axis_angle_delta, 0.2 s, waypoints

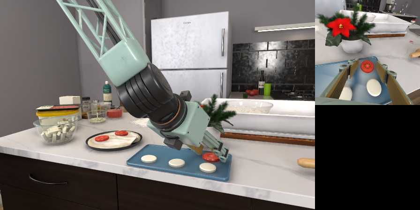R 482 -910 32, 73 -29 -62, -37 -93 0, 72. Base. Camera -153 -986 286, 92 35 -17, 36 -93 -2

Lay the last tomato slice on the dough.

position: 0.0 0.0 -0.2; rotation: 0.42 0.90 0.10 0.1; gripper: 5.0
base: 0.0 0.0 0.0
